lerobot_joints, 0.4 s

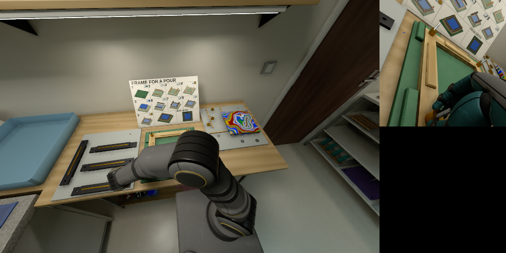R joints -56 24 14 112 -51 63 133, 299 308 46, 3 0 -100, 85 -52 3, 13, tips 12 26 104, 18 51 105, 3 51 105. Torso joints 584. Base. Head -9 49. Camera 16 148 654, 65 -10 -75, -15 -99 0
{"j1.pos": -56.1, "j2.pos": 24.4, "j3.pos": 14.3, "j4.pos": 112.4, "j5.pos": -50.8, "j6.pos": 63.3, "j7.pos": 133.1, "grip.pos": 16, "thumb_x.pos": 12.3, "thumb_y.pos": 25.6, "thumb_z.pos": 104.5, "index_x.pos": 18.4, "index_y.pos": 51.0, "index_z.pos": 105.3, "middle_x.pos": 3.3, "middle_y.pos": 50.6, "middle_z.pos": 104.9, "t1.pos": 584.3, "forward.pos": 0.0, "left.pos": 0.0, "turn_left.pos": 0.0, "pan.pos": -8.6, "tilt.pos": 48.7}

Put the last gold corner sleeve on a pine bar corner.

{"j1.pos": -55.8, "j2.pos": 22.2, "j3.pos": 14.7, "j4.pos": 112.3, "j5.pos": -49.8, "j6.pos": 64.5, "j7.pos": 130.9, "grip.pos": 34, "thumb_x.pos": 12.3, "thumb_y.pos": 18.9, "thumb_z.pos": 104.5, "index_x.pos": 18.4, "index_y.pos": 59.4, "index_z.pos": 105.3, "middle_x.pos": 3.3, "middle_y.pos": 60.0, "middle_z.pos": 105.0, "t1.pos": 584.4, "forward.pos": 0.0, "left.pos": -0.1, "turn_left.pos": 0.0, "pan.pos": -8.5, "tilt.pos": 48.6}
